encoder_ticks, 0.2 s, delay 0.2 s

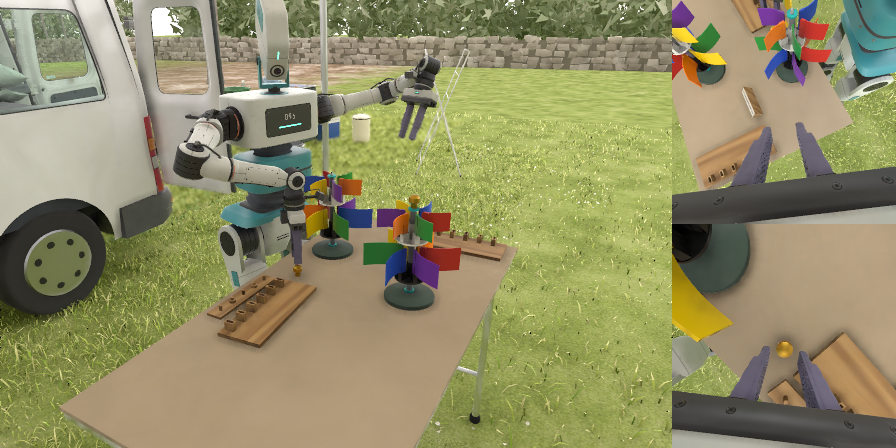R joints 83 47 -106 118 -105 74 16, 373 -186 848, 1 0 -100, 84 -54 1, 44. L joints 114 74 -89 94 -57 104 -63, 399 341 1159, -3 -42 -91, -100 5 1, 38. Torso joints 403. Base. Camera 1439 -1085 1527, -65 66 -38, 71 70 -1
2992,2586,843,3391,854,2888,2233,44,3347,2892,1035,3121,1402,3230,1336,38,403,0,0,2048

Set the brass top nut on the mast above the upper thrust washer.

2971,2581,836,3373,837,2870,2230,44,3347,2891,1035,3121,1402,3230,1336,38,403,0,0,2048
